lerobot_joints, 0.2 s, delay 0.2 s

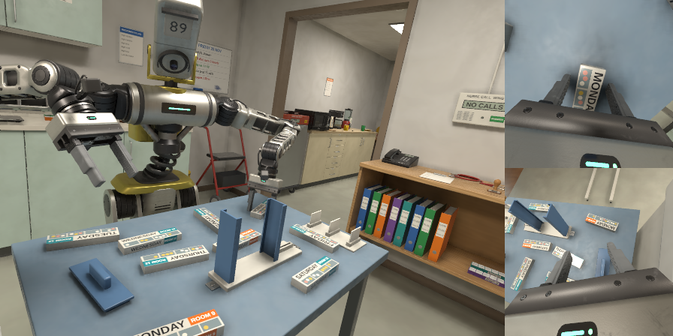R joints 65 88 -54 129 -94 56 16, 431 -279 1068, 61 33 -72, 47 -88 0, 66. L joints 58 73 -80 134 -111 71 -3, 308 227 859, 7 -15 -99, -90 -43 0, 66. Torso joints 417. Base. Camera 954 -424 1232, -72 66 -24, 65 75 13
{"right_j1.pos": 64.7, "right_j2.pos": 88.4, "right_j3.pos": -53.6, "right_j4.pos": 129.4, "right_j5.pos": -94.4, "right_j6.pos": 56.3, "right_j7.pos": 15.7, "right_grip.pos": 60, "left_j1.pos": 57.5, "left_j2.pos": 72.5, "left_j3.pos": -80.4, "left_j4.pos": 133.5, "left_j5.pos": -111.3, "left_j6.pos": 71.5, "left_j7.pos": -2.8, "left_grip.pos": 60, "t1.pos": 417.2, "forward.pos": 0.0, "left.pos": 0.0, "turn_left.pos": 0.0}

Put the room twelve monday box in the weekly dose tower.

{"right_j1.pos": 64.6, "right_j2.pos": 88.4, "right_j3.pos": -53.7, "right_j4.pos": 129.4, "right_j5.pos": -94.5, "right_j6.pos": 56.2, "right_j7.pos": 15.7, "right_grip.pos": 60, "left_j1.pos": 57.6, "left_j2.pos": 72.6, "left_j3.pos": -80.9, "left_j4.pos": 133.5, "left_j5.pos": -111.7, "left_j6.pos": 71.2, "left_j7.pos": -2.7, "left_grip.pos": 31, "t1.pos": 417.9, "forward.pos": 0.0, "left.pos": 0.0, "turn_left.pos": 0.0}
